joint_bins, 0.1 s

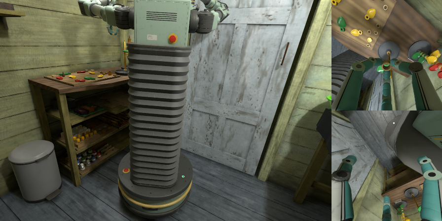R joints 103 27 -49 140 -98 138 162, 238 -138 1171, 0 0 -100, 0 100 0, 142, tips 0 -82 147, 71 41 147, -71 41 147. L joints 109 60 -88 81 -138 140 3, 496 452 1132, 0 0 -100, 82 58 0, 21, tips 0 18 146, 17 -10 146, -16 -9 147. Torso joints 385. Base. Camera -997 -95 1117, 92 5 -39, 8 -100 6

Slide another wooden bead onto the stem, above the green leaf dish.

128 128 128 128 128 128 128 255 128 128 128 128 128 128 128 128 128 125 122 132 131 129 128 138 12 128 128 128 128 128 128 128 128 128 128 128 128 128
